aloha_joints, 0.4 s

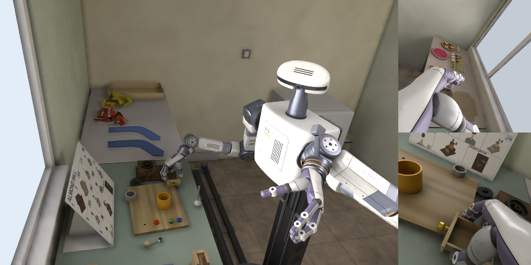R joints -20 21 29 113 49 -67 -3, 395 -398 41, 5 30 -95, 99 -16 0, 58, tips 15 10 125, 24 82 125, 6 83 126, -10 40 66, -21 39 60. L joints 23 94 16 136 52 -97 147, 452 436 572, 92 -6 -39, -3 -100 7, 96, tips 15 12 123, 21 -106 124, 4 -106 125, -13 -107 122, -28 -104 102. Torso joints 831. Base. Camera 858 826 1040, -38 -79 -48, -92 40 8
[0.402, 1.640, 0.287, 2.380, 0.915, -1.701, 2.571, 1.00, 0.015, 0.012, 0.123, 0.021, -0.106, 0.124, 0.004, -0.106, 0.125, -0.013, -0.107, 0.122, -0.028, -0.104, 0.102, -0.350, 0.372, 0.502, 1.969, 0.846, -1.168, -0.050, 0.60, 0.015, 0.010, 0.125, 0.024, 0.082, 0.125, 0.006, 0.083, 0.126, -0.010, 0.040, 0.066, -0.021, 0.039, 0.060, 0.831, 0.000, 0.000, 0.000]

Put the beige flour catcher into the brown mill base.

[0.402, 1.640, 0.287, 2.379, 0.915, -1.701, 2.571, 1.00, 0.015, 0.012, 0.123, 0.021, -0.106, 0.124, 0.004, -0.106, 0.125, -0.013, -0.107, 0.122, -0.028, -0.104, 0.102, -0.349, 0.372, 0.502, 1.970, 0.846, -1.168, -0.050, 0.43, 0.016, 0.022, 0.124, 0.023, 0.078, 0.125, 0.006, 0.076, 0.125, -0.010, 0.040, 0.063, -0.020, 0.039, 0.057, 0.831, 0.000, 0.000, 0.000]
